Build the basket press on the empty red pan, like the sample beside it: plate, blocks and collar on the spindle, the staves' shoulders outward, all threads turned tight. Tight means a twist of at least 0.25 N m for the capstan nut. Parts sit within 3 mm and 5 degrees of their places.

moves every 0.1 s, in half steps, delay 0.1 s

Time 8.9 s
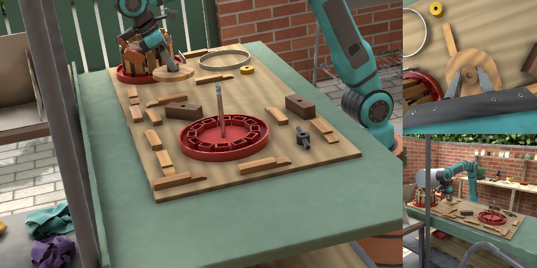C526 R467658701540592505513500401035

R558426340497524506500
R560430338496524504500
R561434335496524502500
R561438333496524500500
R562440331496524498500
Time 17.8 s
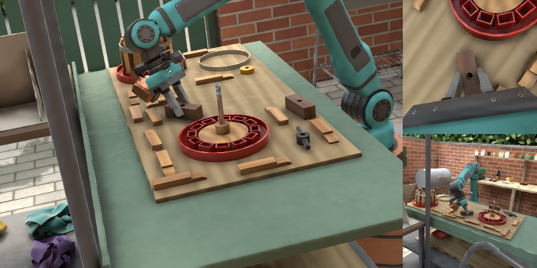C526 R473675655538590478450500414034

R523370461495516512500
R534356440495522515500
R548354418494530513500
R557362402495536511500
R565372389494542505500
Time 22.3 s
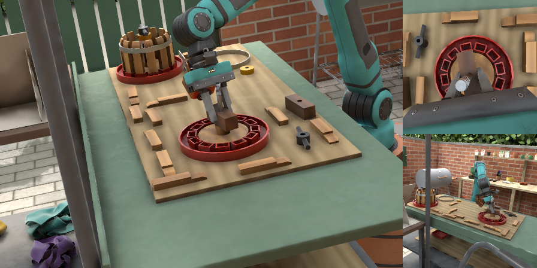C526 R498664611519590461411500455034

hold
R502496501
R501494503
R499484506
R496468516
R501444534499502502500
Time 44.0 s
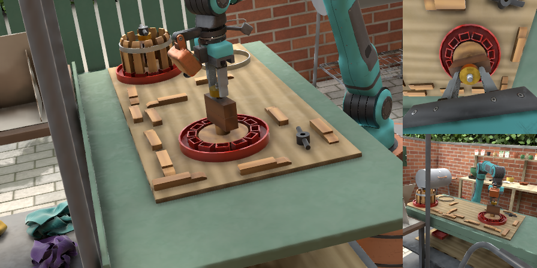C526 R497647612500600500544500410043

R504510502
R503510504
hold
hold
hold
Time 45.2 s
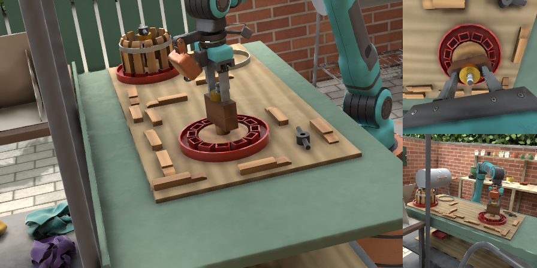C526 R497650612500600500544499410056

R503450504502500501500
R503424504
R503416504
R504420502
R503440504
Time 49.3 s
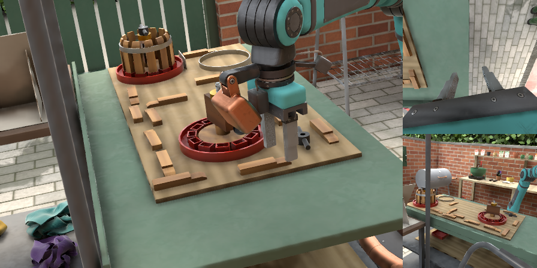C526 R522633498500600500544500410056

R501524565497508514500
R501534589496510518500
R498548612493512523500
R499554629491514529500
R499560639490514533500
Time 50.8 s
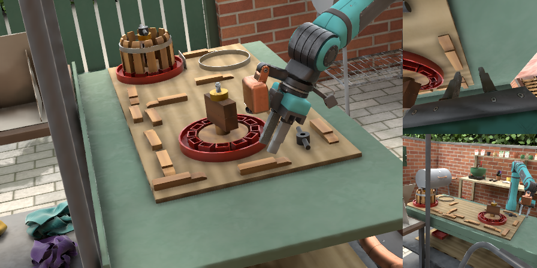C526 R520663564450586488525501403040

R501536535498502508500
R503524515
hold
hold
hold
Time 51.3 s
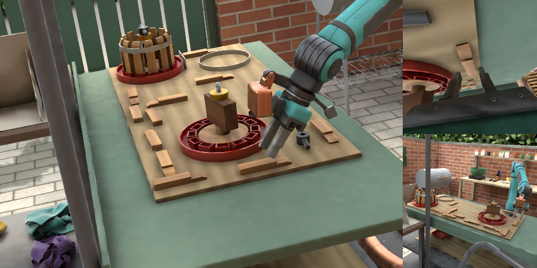C526 R520670572444582487523500403040

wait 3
R500496498
hold
hold
R502498500
hold
hold
R503508503
R503518503
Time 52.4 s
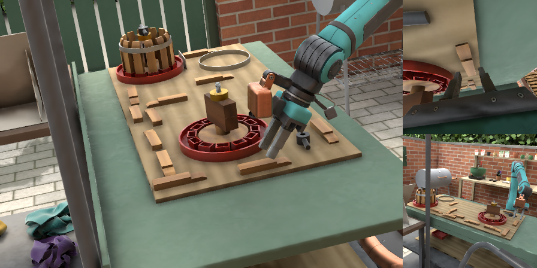C526 R520670571444582487523500403040

R503530503
R502534500
R502530500
R502524500
hold
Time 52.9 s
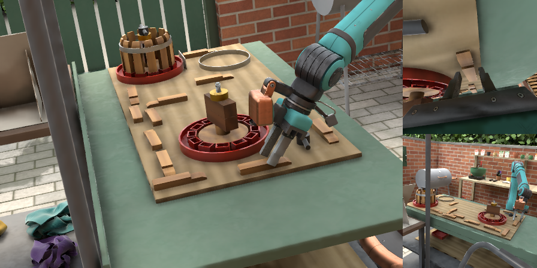C526 R520675572444582487523500403040

hold
hold
R501498502500500500460
hold
hold
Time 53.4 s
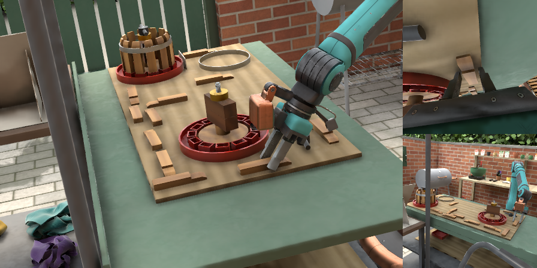C526 R520677572444582487523500403036

hold
hold
R502498500
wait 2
R502482500
R501464502502498500500
R495444505515492497500
R486434509532482495500
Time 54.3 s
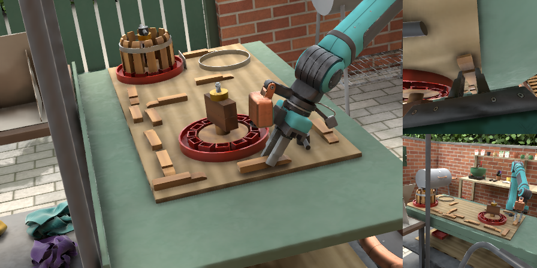C526 R520675572444582487524501403025

R476442515552470488500
R468452518566462485500
R463462522574456478500
R461466523579454475500
R459468525580454468500
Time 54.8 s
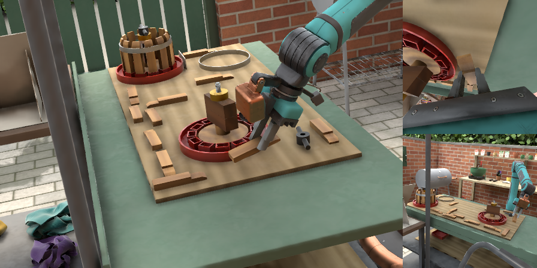C526 R515665574452588507545531416025

R459468525578456463500
R461466526577458458500
R463464525574460454500
R462462527572464449500
R462462525571468444500
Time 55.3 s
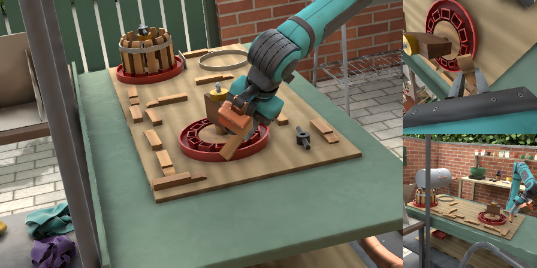C526 R507659579468586540576548456025

R461462524568472439500
R462460523565476435500
R463460525560480432500
R467464527554486432500
R475484538543492442500
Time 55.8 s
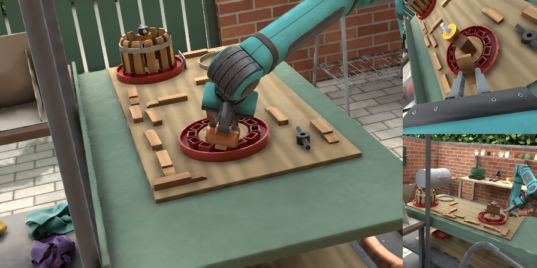C526 R499652583491570571597524489025

R482504548530496455500
R492518551518500473500
R499520542509500485500
R502514528
R503508514
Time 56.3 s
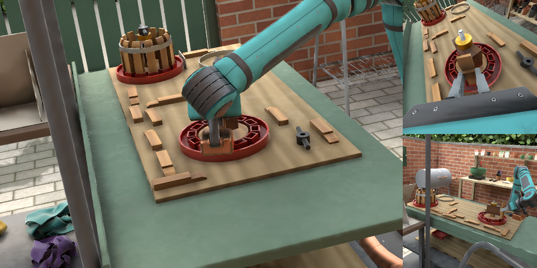C526 R496654591505557582600500494025

hold
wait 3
R502498502
R502500502
R502504502
R502508502
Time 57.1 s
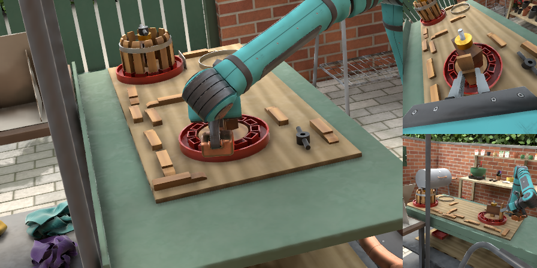C526 R496655592505557582600500494025

R502512502
R502512502
R502514502
R502514502
R502514502
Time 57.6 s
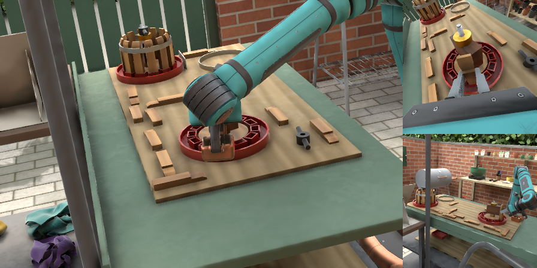C526 R496658592505557582600500494025

R502512502
R500512502
hold
hold
hold
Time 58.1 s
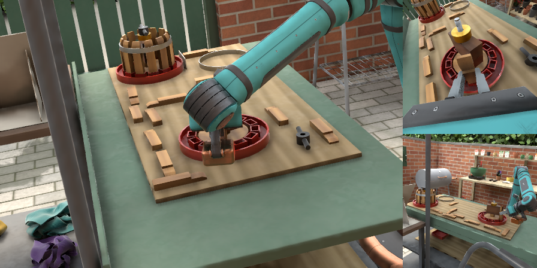C526 R496660592505557582600500494025

R502498502500500500510
R502498502500500500506
hold
R502492494
R501484482
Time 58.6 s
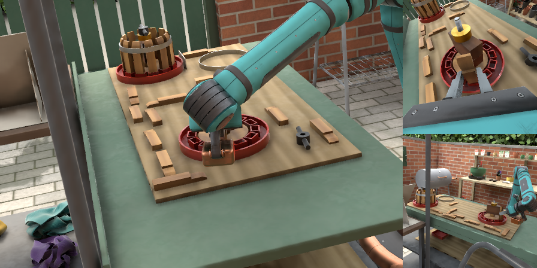C526 R496660592505557582600500494031

R488478469494496500500
R469478458486492499500
R434494462472484496500
R399516473456476492509
R372534486446470494500
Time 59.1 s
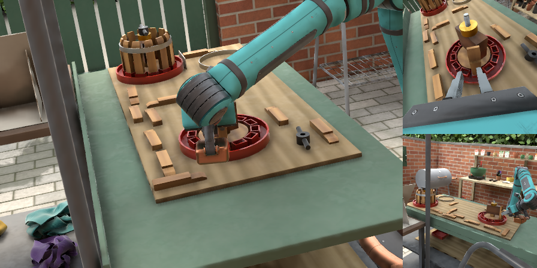C526 R490658586502564577600498498031

R358542494442466496500
R370542496448466500500
R392542496458470502500
R426538498471480504500
R459534501
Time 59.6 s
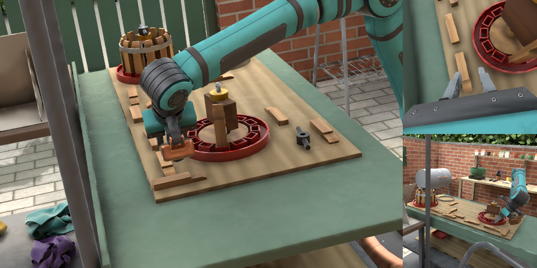C526 R466666584492585552598498519040

R484524501493494503500
hold
R500504502
hold
hold
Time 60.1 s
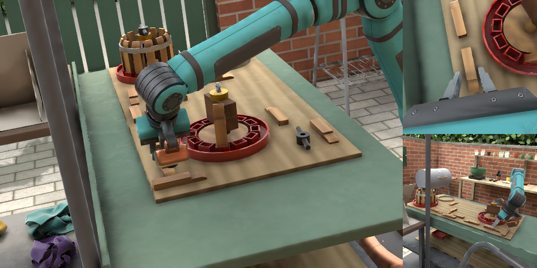C526 R462671584489587547597500523040

hold
hold
hold
R502508500
R502518500
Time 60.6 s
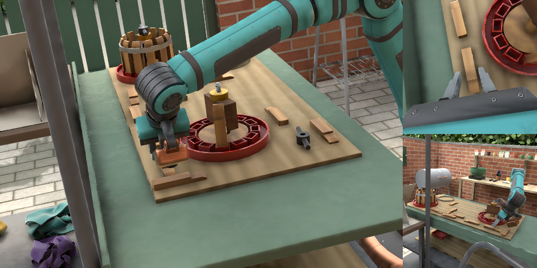C526 R462671584489587547597500523040

R502528500
R502532500
R502528500
R501522502
hold
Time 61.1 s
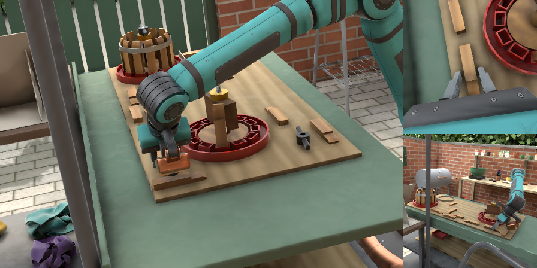C526 R462676584489587547597500523040

R503506503
hold
R502498500500500500460
hold
hold
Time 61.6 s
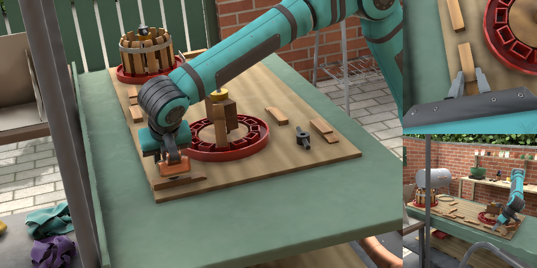C526 R462678584489587547597500523025

hold
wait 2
R501482502
R503464505498500500500
R510436517492502492500
R520416536479504483500
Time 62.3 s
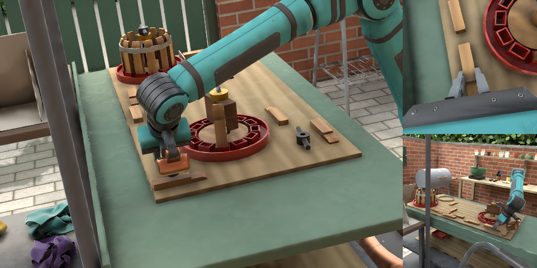C526 R462675584489588547597500523025

R532410565462506468500
R543414590446504459500
R551426604433502452500
R554438606425500451500
R554446605418498454500
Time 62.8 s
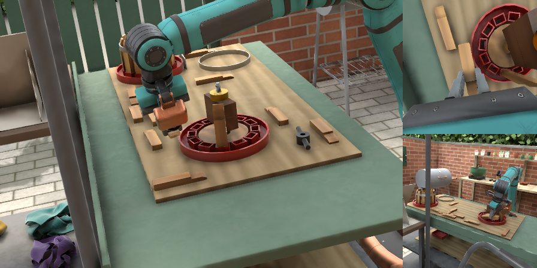C526 R469660597511597520596485523025

R552450604416496458500
R548454603414494466500
R548456601412494473500
R544462598410496479500
R542468596409498485500
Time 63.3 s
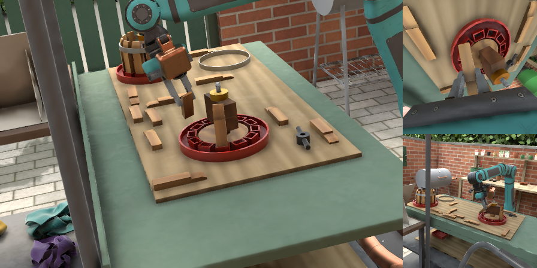C526 R478652617535588468590478537025

R539476591411500490500
R537488581417502494500
R536508549432502498500
R536526518449502499500
R530532490
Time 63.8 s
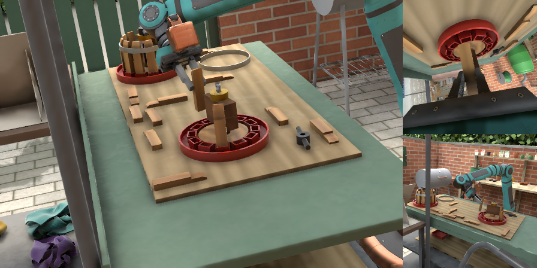C526 R485649632539556427589496545025

R523528480
R515518483
hold
hold
hold
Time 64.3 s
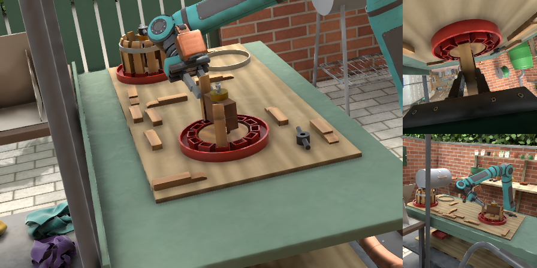C526 R489654629539549422590500545025

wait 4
R501502498
R501506498
R501510498
R502512501
R502512501
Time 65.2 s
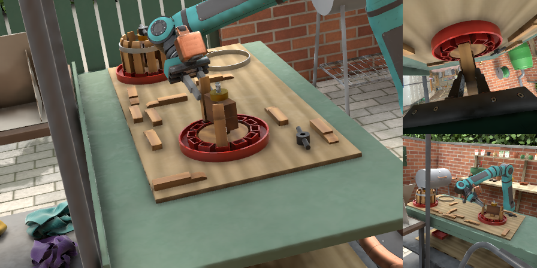C526 R489655629539549422590500545025

R502512501
R502514501
R502514501500500500500
R503514499
R503512499
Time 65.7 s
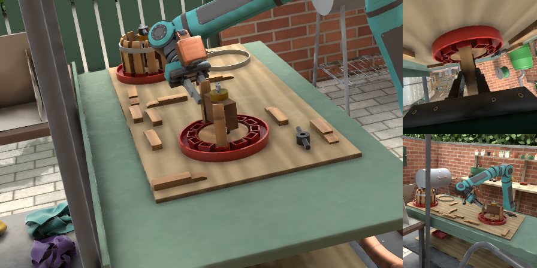C526 R489658629539549422590500545025

R503508499
hold
hold
hold
R500498500500500500510
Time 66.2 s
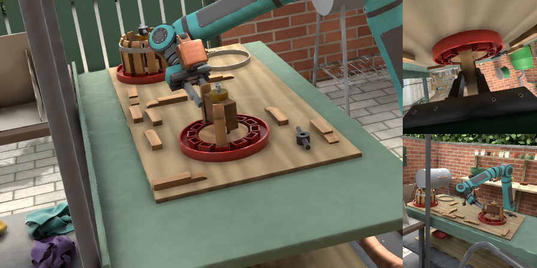C526 R489660629539549422590500544025

R500498500500500500506
hold
hold
R501496503
R496490513
R486484529
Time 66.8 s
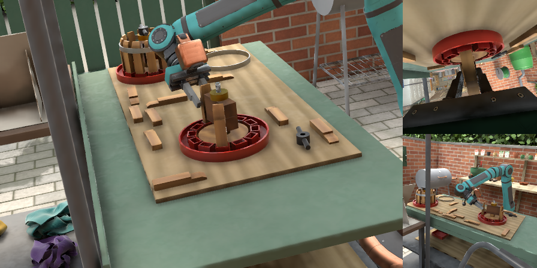C526 R489660629539549422590500544031

R462482550502504501500
R433488567502508501503
R398506579506514501500
R375524584508518502500
R360536585509520504500
